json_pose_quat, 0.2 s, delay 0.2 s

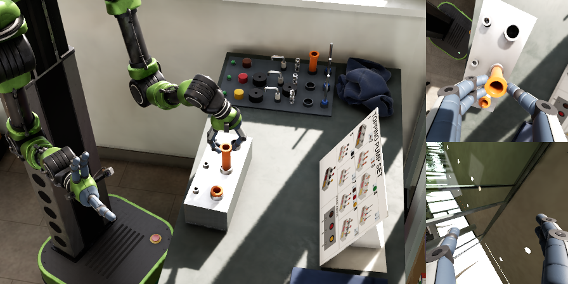R 491 -375 508, 68 -24 69, -65 24 72, 126, tips 0 -75 146, 12 74 147, -12 74 147. L 514 129 208, -1 0 -100, 84 54 -1, 28, tips 0 23 145, 12 -23 146, -12 -22 146. Base. Camera 1223 -959 1551, -40 58 -71, 84 55 -3
{"right": {"position": [0.491, -0.375, 0.508], "rotation": [0.754, 0.319, 0.226, 0.528], "gripper": 0.126, "thumb": [0.000, -0.075, 0.146], "index": [0.012, 0.074, 0.147], "middle": [-0.012, 0.074, 0.147]}, "left": {"position": [0.514, 0.129, 0.208], "rotation": [0.006, -0.479, -0.878, 0.002], "gripper": 0.028, "thumb": [0.000, 0.023, 0.145], "index": [0.012, -0.023, 0.146], "middle": [-0.012, -0.022, 0.146]}, "base": [0.000, 0.000, 0.000]}

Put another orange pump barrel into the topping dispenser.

{"left": {"position": [0.514, 0.129, 0.136], "gripper": 0.013, "thumb": [0.000, 0.007, 0.140], "index": [0.012, -0.009, 0.142], "middle": [-0.012, -0.009, 0.143]}}
